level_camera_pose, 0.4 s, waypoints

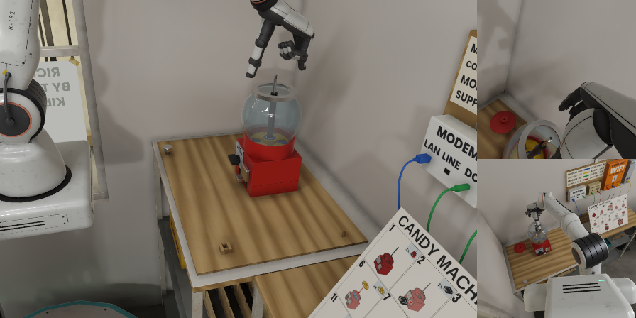R 121 340 1055, -4 99 12, 89 -1 46, 93, tips 21 -11 176, 21 144 177, 9 62 105, -14 57 94, -30 55 85. Base. Camera 701, 3 51 86, 100 -5 0
R530585514496599512589499546093t500500500i500500500m500500500r500500500l500500500 B500500500

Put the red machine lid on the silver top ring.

R530583514495599512589499546093t500499500m500500501l500501499
